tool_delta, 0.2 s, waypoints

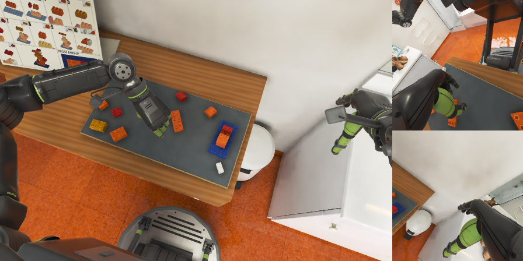R 310 499 207, 0 100 0, 32 0 95, 96, tips 15 -12 123, 21 106 124, 4 106 125, -13 107 122, -28 104 102. L -129 721 287, 1 100 1, -66 0 75, 26, tips 15 -18 124, 15 -75 125, 6 -43 74, -10 -41 66, -22 -39 60. Base. Camera 1563, 0 93 36, 100 0 0

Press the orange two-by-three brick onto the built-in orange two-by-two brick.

R500500500 L537538504499501511501t500500500i500500500m500500500r500501500l500500500 B500500500
